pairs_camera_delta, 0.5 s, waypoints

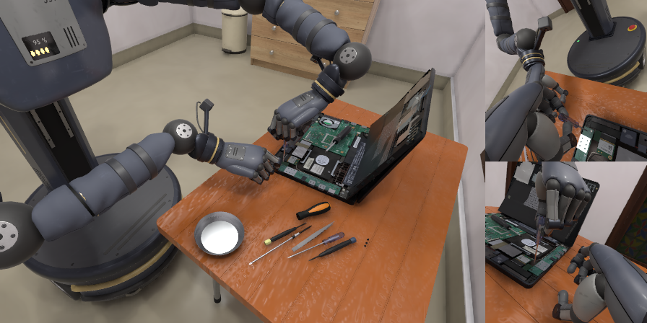R 52 24 654, 44 47 76, 88 -5 -47, 17, tips 17 24 106, 17 69 107, 7 43 74, -10 40 66, -21 39 60. L 106 -52 655, -5 74 67, 96 -15 24, 1, tips 19 -34 106, 19 -55 109, 7 -45 63, -10 -43 56, -22 -42 51. Camera 1003, 3 -74 -68

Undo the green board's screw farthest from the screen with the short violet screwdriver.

R: position x=+0 y=+0 z=+0 grip=+1 index index_x=+0 index_y=+0 index_z=+0 middle middle_x=+0 middle_y=+0 middle_z=+0 ring ring_x=+0 ring_y=+0 ring_z=+0 little little_x=+0 little_y=+0 little_z=+0 | L: position x=+0 y=+6 z=+6 rotation rx=+1.0 ry=-0.6 rz=+1.2 grip=-1 thumb thumb_x=+1 thumb_y=-16 thumb_z=-9 index index_x=+4 index_y=+17 index_z=-12 middle middle_x=+0 middle_y=+1 middle_z=+1 ring ring_x=+0 ring_y=+1 ring_z=+0 little little_x=+0 little_y=+0 little_z=+0
